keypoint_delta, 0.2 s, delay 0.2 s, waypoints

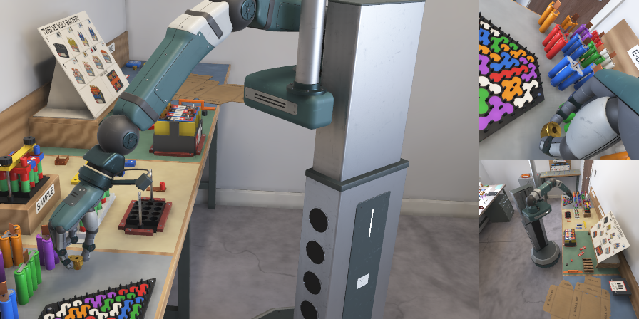R -276 549 855, 0 100 0, -69 0 -73, 9, tips 15 29 124, 16 61 125, 6 44 64. Base. Camera 1431, 1 37 93, 100 -4 0

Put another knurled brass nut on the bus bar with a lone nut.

R500440499494500496506500508t501510497i502490497m500501499 B500500500
